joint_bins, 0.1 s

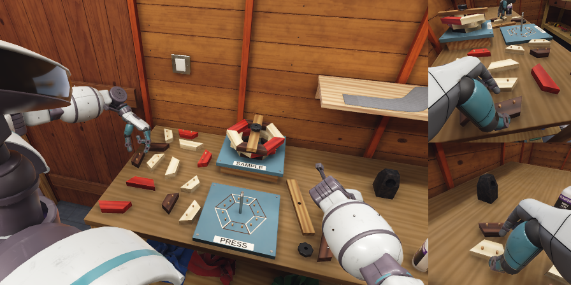R joints 73 51 -79 93 28 -64 118, 822 -310 56, 37 28 -88, 61 -79 0, 32, tips 21 22 153, 22 94 155, 8 54 93. L joints 59 68 -60 72 124 -80 -56, 577 507 57, -39 -24 -89, -54 84 0, 32, tips 22 -22 153, 22 -94 155, 9 -54 93. Torso joints 558. Base. Camera 3 -376 839, 63 49 -60, 62 -78 1

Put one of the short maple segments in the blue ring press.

127 127 128 127 127 129 128 68 128 128 128 128 127 128 128 128 128 128 128 128 127 128 128 128 68 128 128 128 128 128 128 128 128 128 128 128 128 128
